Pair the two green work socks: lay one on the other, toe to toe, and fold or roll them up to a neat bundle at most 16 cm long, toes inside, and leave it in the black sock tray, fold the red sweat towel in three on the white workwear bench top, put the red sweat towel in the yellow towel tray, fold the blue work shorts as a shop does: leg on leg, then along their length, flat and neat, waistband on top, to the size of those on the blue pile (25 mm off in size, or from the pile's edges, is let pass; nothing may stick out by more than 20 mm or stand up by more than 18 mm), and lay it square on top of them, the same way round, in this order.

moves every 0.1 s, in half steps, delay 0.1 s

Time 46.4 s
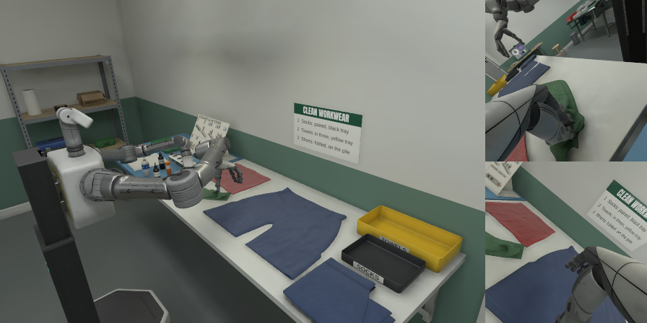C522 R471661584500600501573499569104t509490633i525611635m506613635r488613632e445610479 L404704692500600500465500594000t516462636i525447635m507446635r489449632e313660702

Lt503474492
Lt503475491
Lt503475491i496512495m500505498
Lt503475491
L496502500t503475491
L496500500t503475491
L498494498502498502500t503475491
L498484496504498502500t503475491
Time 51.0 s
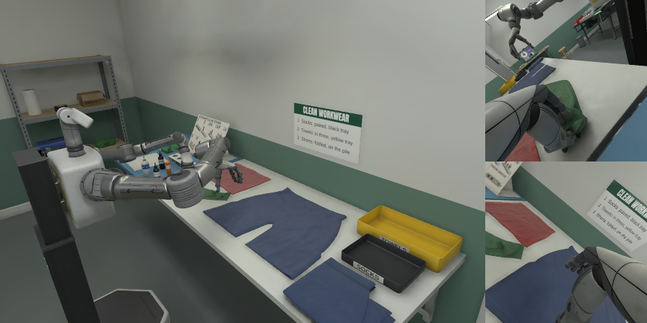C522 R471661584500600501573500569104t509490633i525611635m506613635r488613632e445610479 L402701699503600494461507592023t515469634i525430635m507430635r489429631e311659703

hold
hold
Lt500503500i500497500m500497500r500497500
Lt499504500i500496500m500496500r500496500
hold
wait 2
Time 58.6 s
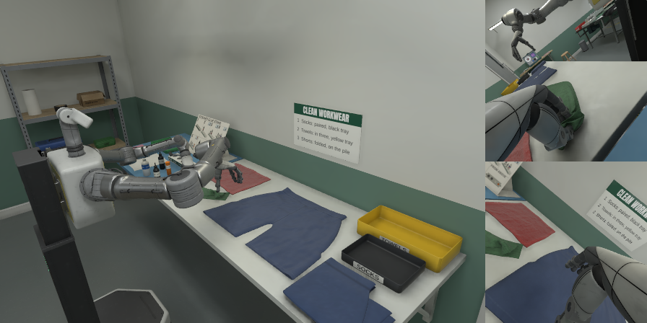C522 R471661584500600501573499569104t509490633i525611635m506613635r488613632e445610479 L403705696506599487462514591009t518457631i524433634m507430634r488432631e312663701

L498506498496500498500t499495499
L498506498496500498500t499495499i500505499r500502500
L498506496496500500500t499494498i499506499m500503500r500502500
L498506496496500500500t500494498r500502500
L498506496t500494498
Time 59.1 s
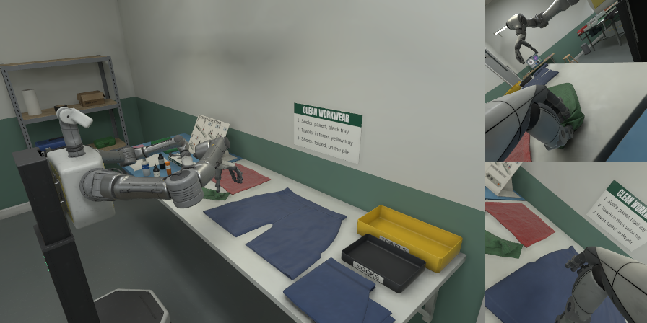C522 R471661584500600501573499569104t509490633i525611635m506613635r488613632e445610479 L403705696507598483462518591006t518457631i524435634m507434634r489435632e312663701

L498504496t500493498i499506499m500503500r500502500
Lt500493498
L498506494t500492497
L498506494t500491497i500507498m500503499r500502500
Lt500491497
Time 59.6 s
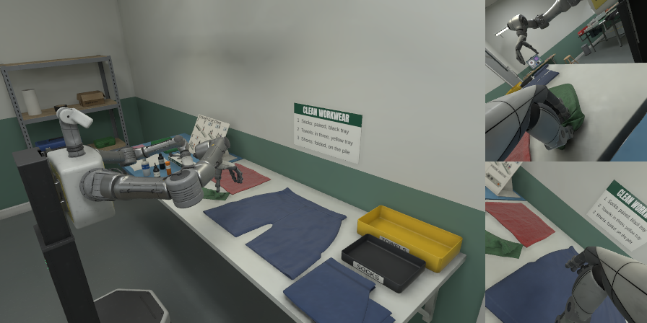C522 R471661584500600501573499569104t509490633i525611635m506613635r488613632e445610479 L404705695507598483462519591005t518457632i524436635m507435634r489437632e312664701

Lt500491497
Lt500491497
Lt500491497
Lt500491497
Lt500491497
Lt500491497
Lt500491497
Lt500491497
Lt500491497
Lt500491497
Lt500491497
Lt500491497
Lt500491497
Lt500491497
Lt500491497
Lt500491497
Lt500491497
Lt500491497
Lt500491497
Lt500491497
Lt500491497
Lt500491497
Lt500491497
Lt500491497
Lt500491497
Lt500491497
Lt500491497
Lt500491497
Lt500491497
Lt500491497
Lt500491497
Lt500491497
Lt500491497
Lt500491497
Lt500491497
Lt500491497
Lt500491497
Lt500491497
Lt500491497
Lt500491497
Lt500491497
Lt500491497
Lt500491497
Lt500491497
Lt500491497
Lt500491497
Lt500491497
Lt500491497
Lt500491497
Lt500491497
Lt500491497
Lt500491497
Lt500491497
Lt500491497
Lt500491497
Lt500491497
Lt500491497
Lt500491497
Lt500491497
Lt500491497
Lt500491497
Lt500491497
Lt500491497
Lt500491497
Lt500491497
Lt500491497
Lt500491497
Lt500491497
Lt500491497
Lt500491497
Lt500491497
Lt500491497
Lt500491497
Lt500491497
Lt500491497
Lt500491497
Lt500491497
Lt500491497
Lt500491497
Lt500491497
Lt500491497
Lt500491497
Lt500491497
Lt500491497
L498502496t500491497
L498496496502500500500t500491497
L499486492504500500500t500490497i499507498
L499472488508500503500t500490497
L501464482510498505500t500490497m499503499r500501500
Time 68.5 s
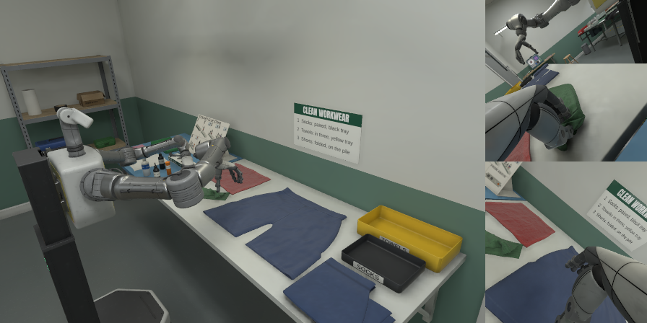C522 R471661584500600500573500569104t509490633i525611635m506613635r488613632e445610479 L404704694507599485462517591005t518456632i525435635m507435634r489438632e311663701

L503460478514498505500t500490497i499509497m499504499
L506462474516498507500t500490496
L508464470516496507500t500490496r500501500
L510466467516494507500t500489496i498509497r500502500
L512468463517494509500t500489496
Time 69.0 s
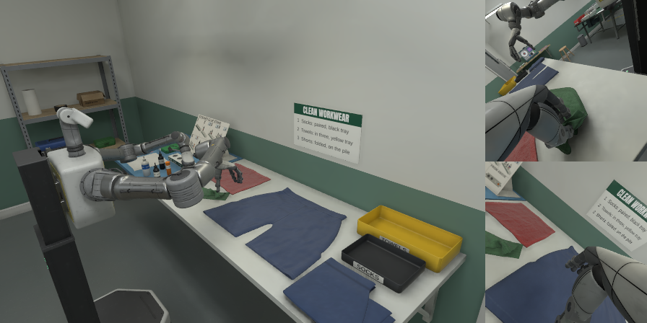C522 R471661584500600500573500569104t509490633i525611635m506613635r488613632e445610479 L406694688501600498459503591005t518457632i525436635m506435635r489439632e313657703

L515470459519494509500t500489496
L519474457519492509500t501489496
L519482457519492509500t501489496
L519490457519492509500t501489496m500504499
L519494455519494509500t501489496
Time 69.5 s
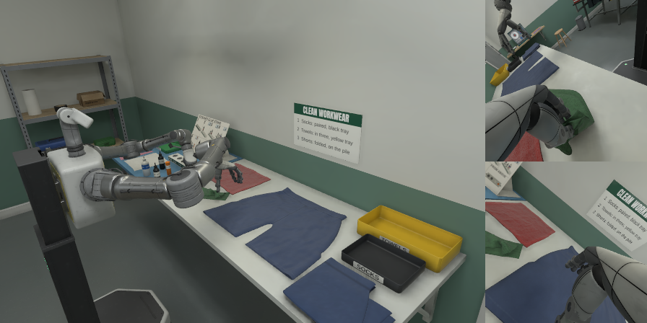C522 R471661584500600500573500569104t509490633i525611635m506613635r488613632e445610479 L410689678492599515454483587005t517457633i524436635m506436635r489440632e322652702

L519498457519494511500t501489496
L521504455519492511500t501488496
L521508455519492511500t501488496
L523508455519492511500t501488495
L523510459519494511500t501488495i499509497m500504498
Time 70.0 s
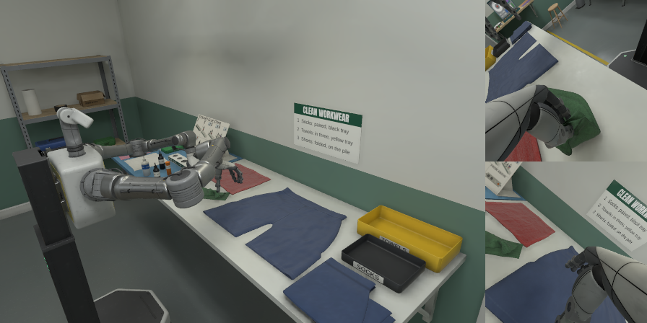C522 R471661584500600500573500569104t509490633i525611635m506613635r488613632e445610479 L415689668480593531451464579005t517457633i524436635m506436635r489440632e335649696

L523512461517494509500t501488495
L520516463517494509500t501488496
L520520465517494509500t501487496
L520522465515496511500t501487496
L518526469513496509500t501487496
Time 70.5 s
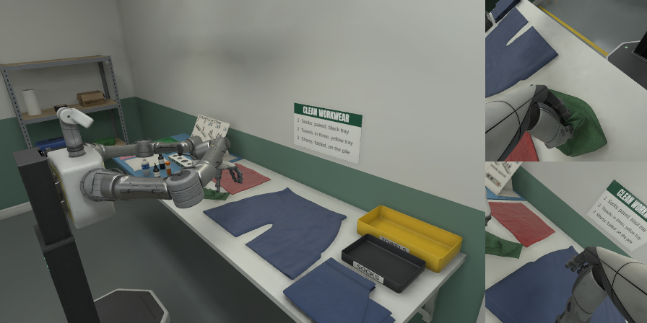C522 R471661584500600500573499569104t509490633i525611635m506613635r488613632e445610479 L421693659470585544451447569005t517458633i525437635m506437634r489440632e348648687

L516526475512496507500t501487495r500501499
L511520483510498505500t501487495
L505512488t501487495m500504499
L500506494502500502500t501487495
Lt501487495
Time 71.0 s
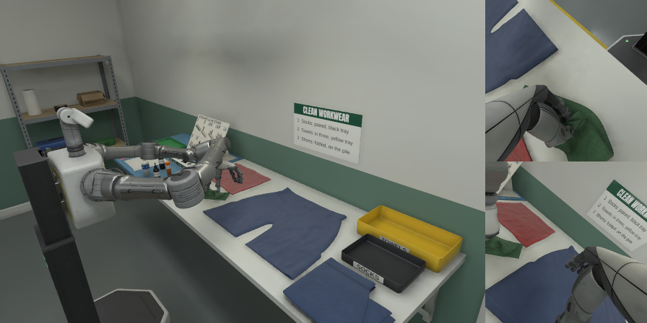C522 R471661584500600501573499569104t509490633i525611635m506613635r488613632e445610479 L425699654464579549453439564005t517458633i525437635m506437635r489441631e354649681

L498498500t501487495i499509497
Lt501486495
Lt501486495r500501500
L498498500500498498500t501489496i499508498m500503499r500500501
L498496500t500496499i499504500m500501500r500497500
Lt499506500i500498500m500497500r500493500
L496496500t499504501i499500500m500500501r500496500
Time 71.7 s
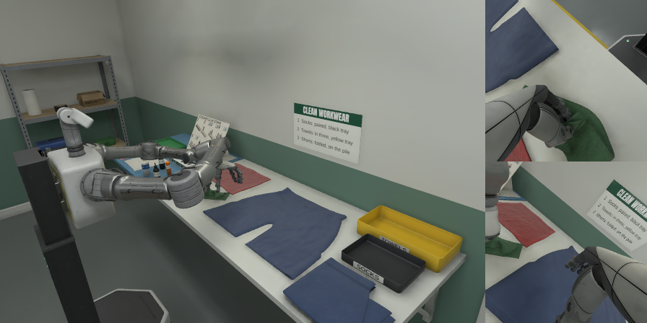C522 R471661584500600501573500569104t509490633i525611635m506613635r488613632e445610479 L425699654463579549453439563006t517459634i525437636m507437635r489439631e354648681

L496496500t499507501i500496500m500497500r500495500
Li500498500m500499500r500499500
L498496500t499505500i500496500m500496500r500495500
L498494500t500499500i500499500m500500499r500499500
Lt500502500i500497500m500497500r500497500
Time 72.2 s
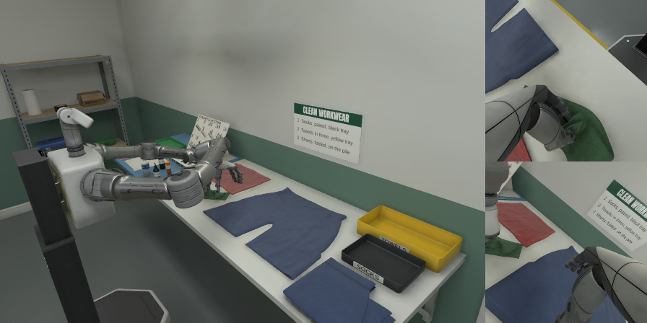C522 R471661584500600501573500569104t509490633i525611635m506613635r488613632e445610479 L425698654463579549453439563018t516467635i525433635m507433636r488432632e354648681

Lt500499500i501500500m500499500r500500499
L498496498t499504500i500497500m500496501r500496500
L500496496t499506500i500494500m500494500r500493500
L502496496t499507500i500493500m500493500r500493500
Li500495500r500495500
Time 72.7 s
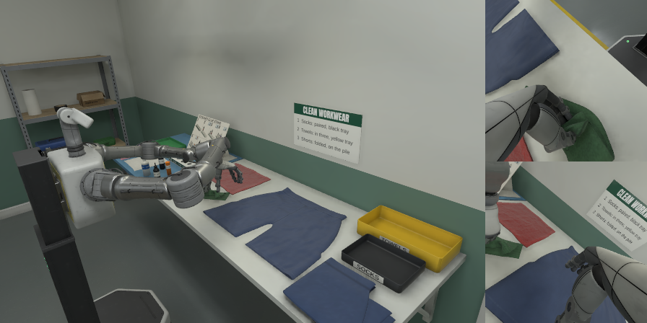C522 R471661584500600501573499569104t509490633i525611635m506613635r488613632e445610479 L425697653463579549453439563027t515471635i525427635m507428635r488427631e355648681

hold
L496498500
hold
Lt500499500i500501500m500501500r500501500
L500496496t500501500i500499500m500499500r500499500
L503494492498500498500t500500499i500501500m500501500r500501500
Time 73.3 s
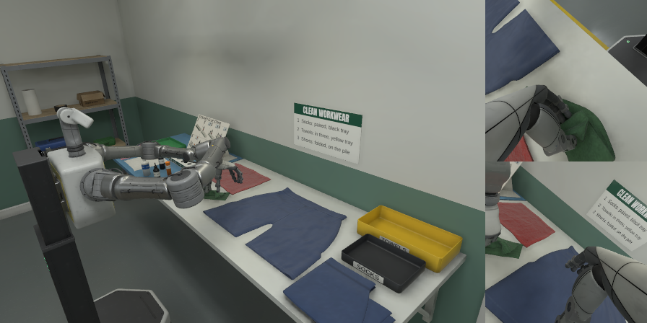C522 R471661584500600501573499569104t509490633i525611635m506613635r488613632e445610479 L425697653463579549453439563033t515474635i525424635m507425635r488424631e355648681

L509490485496500496500t500503500i500497500m500497500r500497500
L518486477492498493500t500501500i500501500m500500499r500501500
L526480474489496491500t499503500i500497500m500497500r500497500
L530478472487492489500t500501500i500499500m500499500r501500500
L534476476483488485500t499503500i500496500m500496500r500496500
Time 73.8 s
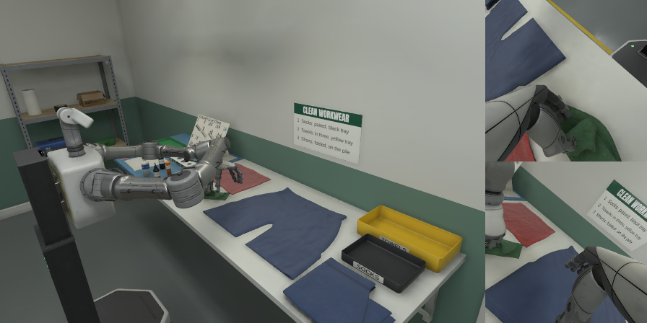C522 R471661584500600501573499569104t509490633i525611635m506613635r488613632e445610479 L430694648467584543449445566038t514476634i525423635m507422635r488422631e357647678

L537476480481484483500t500500499i500499500m500499500r500499500
L541476487481480483500t499503500i500497500m500497500r500496500
L543478491481476481500t500501500i499500500m500500501r500499500
L542482495483476481500t499504500i500497500m500497500r500497500
L542486497483474481500t500501500i500499500m500499500r499500500e498508498
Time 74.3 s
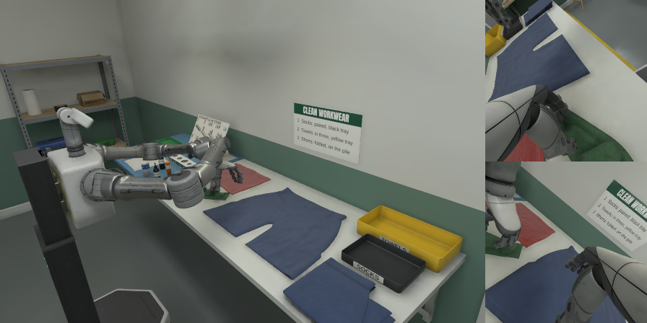C522 R471661584500600501573499569104t509490633i525611635m506613635r488613632e445610479 L442689643474594524431465563043t514479634i524420636m507419636r489419631e358649677

L538492494485474481500t499503500i500496500m500496500r500497500
L536498496487474481500t500501500i500499500m500499500r500499500
L534504496489474481500t499503500i500497500m500497500r500496500
L534508496491474481500t500501500i501500500m499500500r500499500
L530510498493476482500t499503500i500497500m500497500r500497500
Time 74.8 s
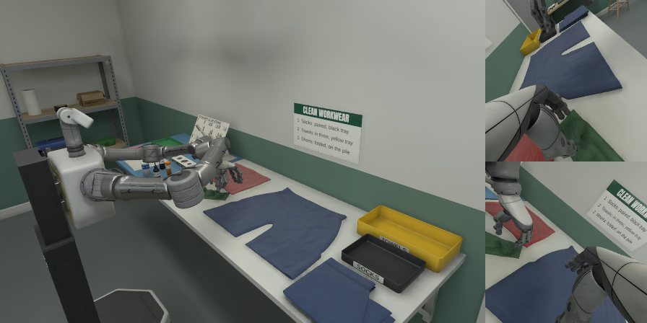C522 R471661584500600501573499569104t509490633i525611635m506613635r488613632e445610479 L453689641485599508414483548050t513482634i525416636m507416635r488415631e357653676

L526514500495476484500t499506500i500494500m500494500r500494500
L518510499497482488500t499506500i500493500m500493500
L510508499497488492500
L504502500498494496500
Lt500501500
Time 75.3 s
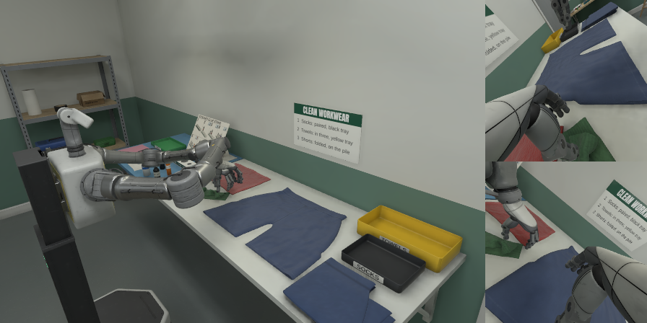C522 R471661584500600501573499569104t509490633i525611635m506613635r488613632e445610479 L459692640495600502406495534063t512488634i525409636m506409635r488409631e356658675

hold
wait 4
L496498502
hold
hold
L496498500
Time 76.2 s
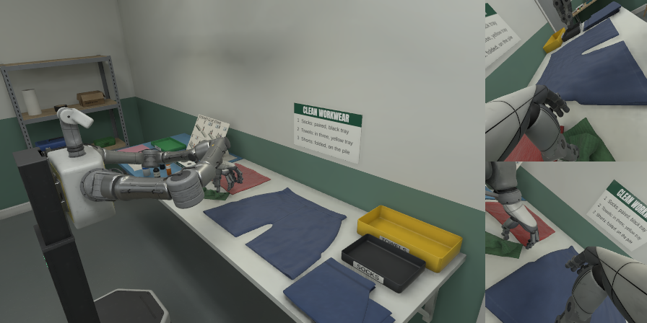C522 R471661584500600501573499569104t509490633i525611635m506613635r488613632e445610479 L459692640495600502406495533064t512489634i525409636m506409635r488409631e356658675

hold
L496500500t500498500i500502500m500502500r500501500
L498504500t500495500
L498510498t500500499i499500500m500501500
L498518496t500498500i500503500m500503500r500503500
L496524496t501496500i500505500m500505500r500505500
L496528498m500505500r500505500
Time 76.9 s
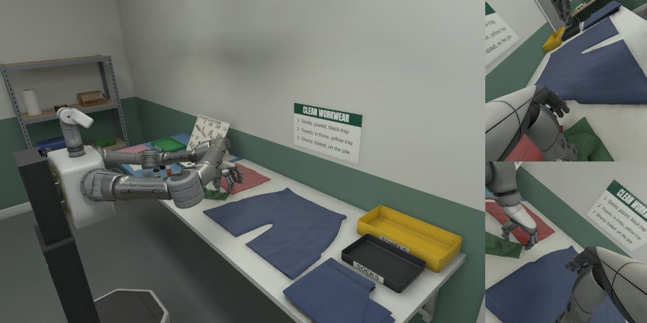C522 R471661584500600501573499569104t509490633i525611635m506613635r488613632e445610479 L459695640495600502406494533059t513487634i525412636m506412636r488411631e356661674

L498528498t501496500i500505500m500505500r500505500
L498528500t501496500i500505500m500505500r500504500
L496526500t500498500i500502500m500501500r500505500
L496520500t500501500i500501500m500501500r500502500
L498510500t500499500i500501500m500501500
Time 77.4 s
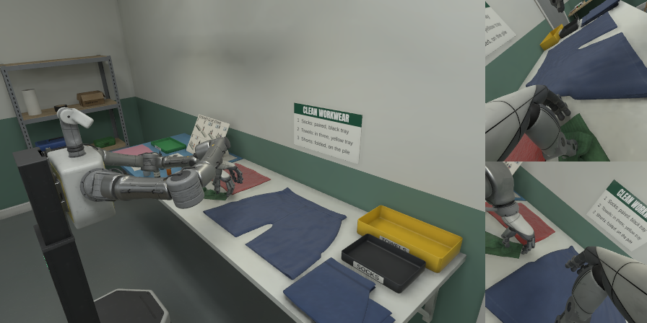C522 R471661584500600501573499569104t509490633i525611635m506613635r488613632e445610479 L459703640495600502406494533046t513481634i525418636m506418636r488419631e355664673

Lt500495499i500504499m500503499r500502500
Lt500500501i500501500m500501500r500502500
Lt500500501r500499500
Lt500501500
hold
L496500500
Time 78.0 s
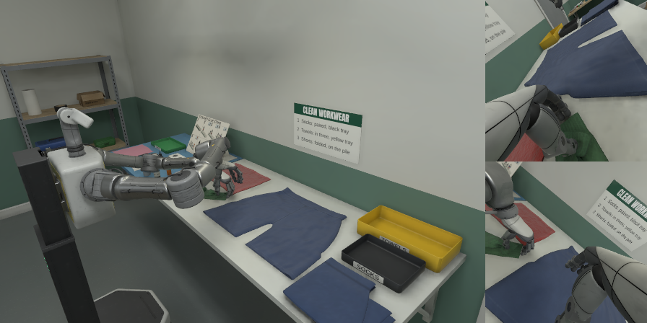C522 R471661584500600501573499569104t509490633i525611635m506613635r488613632e445610479 L459704640495600502406495533044t514479634i525419636m506419635r488419631e355665672

L496506500
L498508502
L498504502
hold
L496502500
L496504500
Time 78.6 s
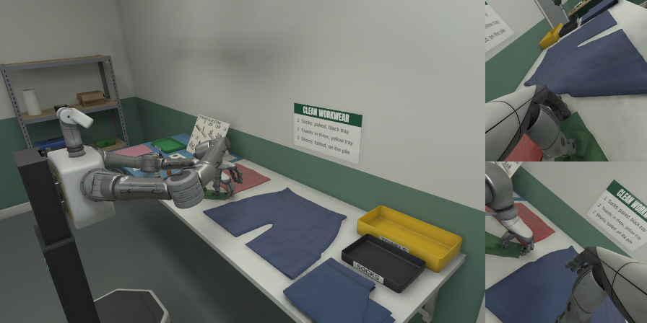C522 R471661584500600501573499569104t509490633i525611635m506613635r488613632e445610479 L459705640495600502406495533044t514479634i525420635m506419635r488418631e354665672

Lt500500501
hold
L496506500i500499500
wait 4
Lt500498500i500501500m500502500r500502500
Lt500495499i500502500m500501500r500505500
L494506502t501490498i500505499m500503499r500506500
L492504501t501485497i500508499m500504499
L492504501t501488498i500506499m500503499r500503500
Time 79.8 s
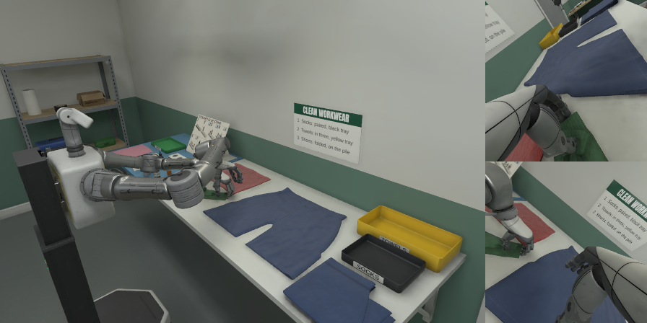C522 R471661584500600501573499569104t509490633i525611635m506613635r488613632e445610479 L459705640495600502406495533036t515474633i525422635m506422635r488424631e354666673

L494504502t500488497i499506499m500504499r500502500
L494502502500500502500t500495499m500503500r500503500
L494502502t500493499i500505500m500504500r500503500
L494502502t499499500i500502500m500502500r500503500
L492502501500500502500t499495499i500504500m500503500r500503500
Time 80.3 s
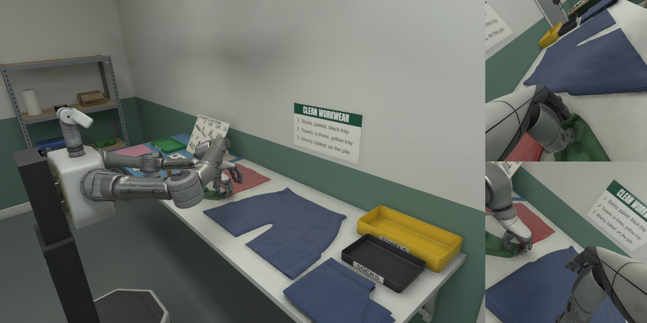C522 R471661584500600501573499569104t509490633i525611635m506613635r488613632e445610479 L458705640494600502406494533016t517461631i524430634m506427634r488428631e354666673

Lt499498500i500502500r500503500
L494502502502500502500t499496500i500503500m500503500
L494502502502500502500t499499500r500503500
L492502501t499495499i500504499m500503500
L492502501500500504500t499499500i500502500r500503500
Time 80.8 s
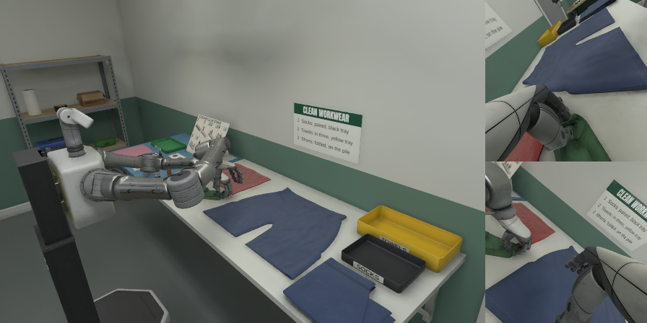C522 R471661584500600501573499569104t509490633i525611635m506613635r488613632e445610479 L457705640493600503406492533009t518457631i524434634m506431634r489432631e354665673

Lt499496499i500503499m500503499
L494502500502500504500t499500500i500501500m500501500r500502500
L494502502502500504500t499496499i500504499m500502500
L492502501502500504500t499500500i500501500m500501500
Lt499496499i499504499m500502499r500501500
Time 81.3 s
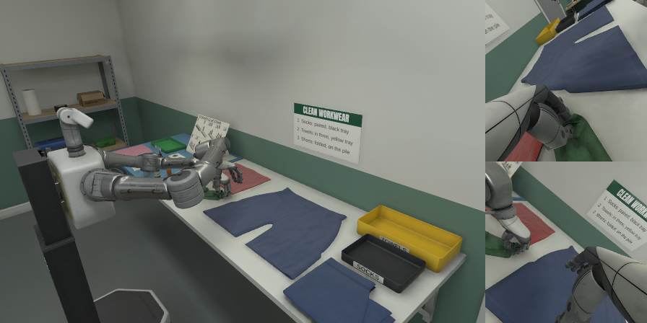C522 R471661584500600501573499569104t509490633i525611635m506613635r488613632e445610479 L456705641490599504406489533005t518455631i524435634m506433634r489435631e354664673

L492502501t499499500i500502500m500501500
Lt499495499i500504499m500502500r500501500
L492502501t500494498i500505499m500503500
Lt500493498i499505499r500501500
Lt500493498m500503499r500501500
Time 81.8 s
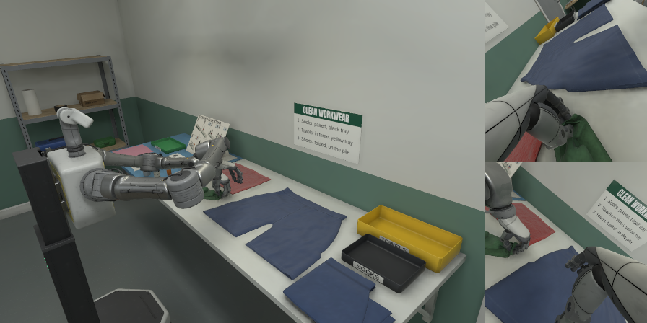C522 R471661584500600501573499569104t509490633i525611635m506613635r488613632e445610479 L455705641489599504406488533004t518455631i525436634m506434634r489436631e354664674

Lt500493498i499506499m500503499r500502500
Lt500493498i499506498m500504499
Lt500492497
Lt500492497i499507498m500504499r500501500
Lt500492497
Lt500492497
Lt500492497r500501500
Lt500491497
Lt500491497
Lt500491497
Lt500491497m500504499
Lt500491497
Lt500491497i500507498
Lt500491497i500508498r500501500
Lt500491496m500504498
Lt500490496m500505498r500501500
Lt500490496r500501500
Lt500490496
Lt500490496
Lt500490496
Lt500490496
Lt500490496
Lt500490496
Lt500490496
Lt500490496
Lt500490496
Lt500490496
Lt500490496
Lt500490496
Lt500490496
Lt500490496
Lt500490496
Lt500490496
Lt500490496
Lt500490496
Lt500490496
Lt500490496
L496504500t500490496
Lt500490496e505472512
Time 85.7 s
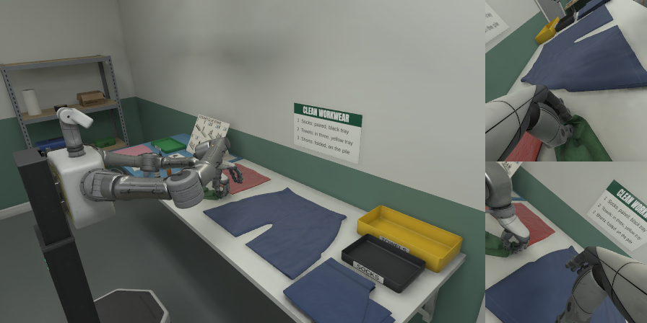C522 R471661584500600501573499569104t509490633i525611635m506613635r488613632e445610479 L455705641489599504406488533003t518455632i525437635m506436635r489441631e354664674

Lt500490496e504442528
Lt500489497e506426532
Lt500489497e508422527
L496504500t500489496e511420519
Lt501489496i499508497e515418511
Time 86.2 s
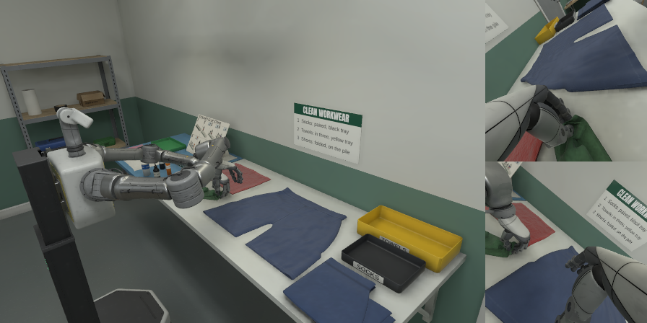C522 R471661584500600501573499569104t509490633i525611635m506613635r488613632e445610479 L455705641489599505406488533002t518455632i525437635m506436635r489441631e355646681

Lt501489496m500505498r500501500e512438505
L496504502t501489496
Lt501489496
Lt501489496
Lt500489496
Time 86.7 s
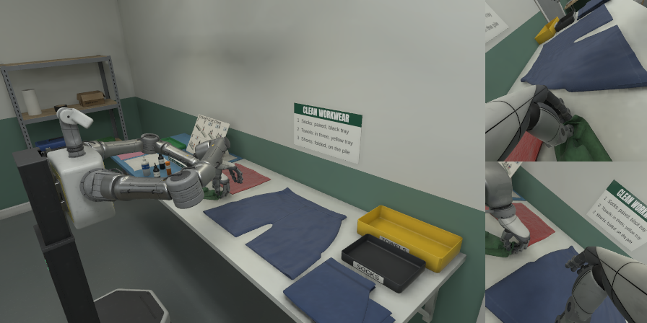C522 R471661584500600501573499569104t509490633i525611635m506613635r488613632e445610479 L455705641489599504406488533002t518455632i525437635m506436635r489441632e356638682

Lt500489496
Lt500489496
Lt500489496
Lt500489496
Lt500489496
Lt500489496
Lt500489496
Lt500489496
Lt500489496
Lt500489496
Lt500489496
Lt500489496
Lt500489496
Lt500489496
Lt500489496
Lt500489496
Lt500489496
Lt500489496
Lt500489496
Lt500489496
Lt500489496
Lt500489496
Lt500489496
L496502500t500489496
L494498502t500489496
L492490501498502498500t500489496
L488478503496504496500t500489496
L486466505496506494500t500489496
L482460507497508492500t499503501i499500500m500501500
L477458509495510490500t500497499i499503499m500502499
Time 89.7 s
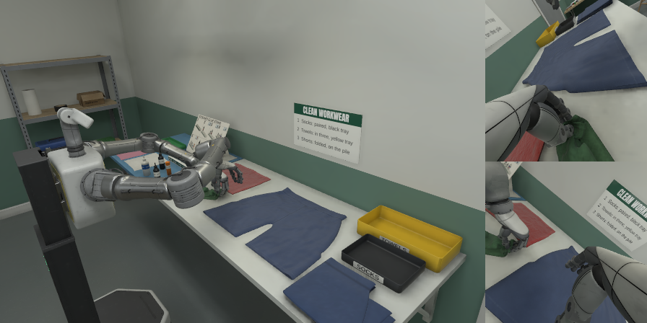C522 R471661584500600501573499569104t509490633i525611635m506613635r488613632e445610479 L453700642492600503407492536002t518455632i525437635m506436635r489442632e352636686

L473462510495510488500t500490497i498507498m500504499
L469464512493512488500t501487495i499508497m500504498
L465464514493514488500t501488495i499508497
L461466515493516488500t499506502i500499500m500502500r500503500
L459468517491516485500t499501501i500501500m500501500r500500499
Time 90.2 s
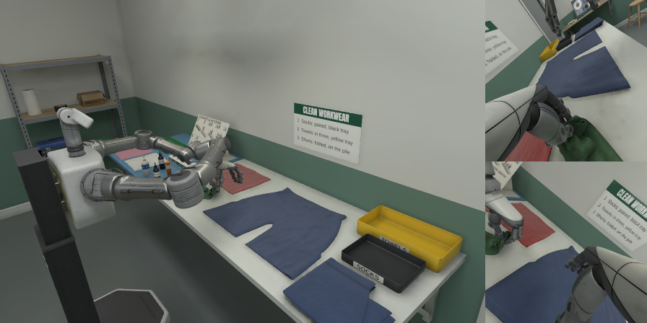C522 R471661584500600501573500569104t509490633i525611635m506613635r488613632e445610479 L447691645503600498411504546002t518455632i525437635m507437635r489442631e341634695

L459474521491516485500t500494499i499505499m500503499r500499500
L458482523491516487500t501485494i499509497m500505498r500499500
L458490523491518487500t500501501i500501500m500502500r500502500e452500525
L458496523491518489500t499503501i500499500m500505500r500505500
L458500527491518489500t500498499i500502499m499501499r500501500
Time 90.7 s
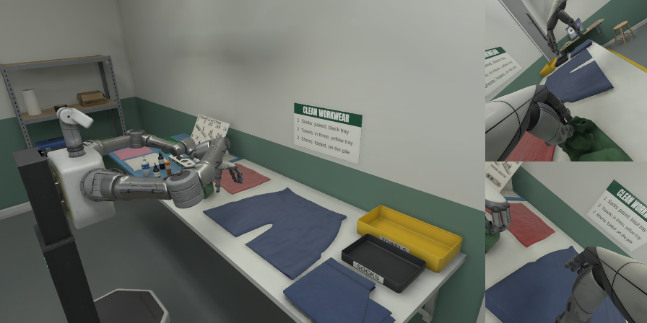C522 R471661584500600501573500569104t509490633i525611635m506613635r488613632e445610479 L437686650515598489421519558004t517458634i525438635m507438636r489443631e327635703

L458504529489520489500t500499500i500499500m500501499r500501500
L458506531489520489500t501496500i500503500m500504499r500503500
L460508529489518489500m500505500r500504500
L460508529491516491500t501495500i500505500m500505500
L462510530491514491500i500505500m500507499
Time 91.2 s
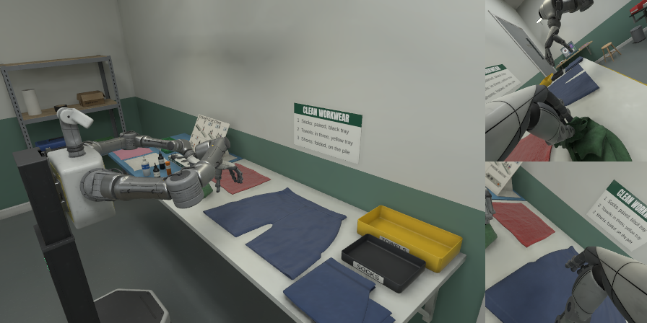C522 R471661584500600501573499569104t509490633i525611635m506613635r488613632e445610479 L427688657522595477433532568003t517458635i525438636m507440636r489448631e315642706

L464514530489514491500t500498499i500506500m500508499r500501500
L466520528489512491500i499507499m499509498
L468524528489512491500i499508499m499503498
L472524524490510493500t502490497i499504498m499505497e482532495
L479522521492508495500t502482495i498506497m500506497e490526493
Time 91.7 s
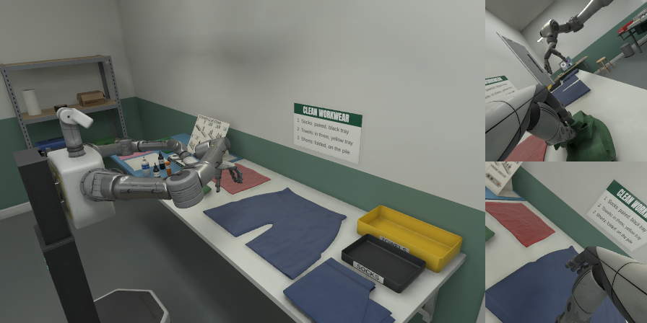C522 R471661584500600501573499569104t509490633i525611635m506613635r488613632e445610479 L419692664527590466444543571002t516462636i525444636m506444637r489449631e307652706

L485514515494504496500t503476492i498509496m500508496
L490510507t503476492i498511496m499509496
Lt503477492
Lt503478492
Lt503478492
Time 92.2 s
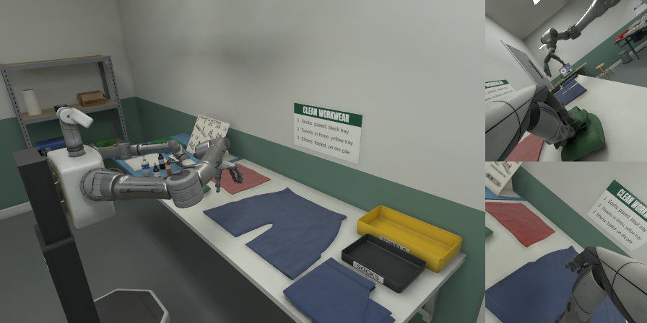C522 R471661584500600500573500569104t509490633i525611635m506613635r488613632e445610479 L417695666528588462447547571000t517459635i526442636m506443637r489449631e305655705

Lt503478492
Lt503478492
Lt503478492
Lt503478492
Lt503478492
Lt503478492
Lt503478492
Lt503478492
Lt503478492
Lt503478492
Lt503478492
Lt503478492
Lt503478492
Lt503478492
L494500500t503478492
L492502499502500502500t503478492
L490502499t503478492
L490502499504502502500t503478492
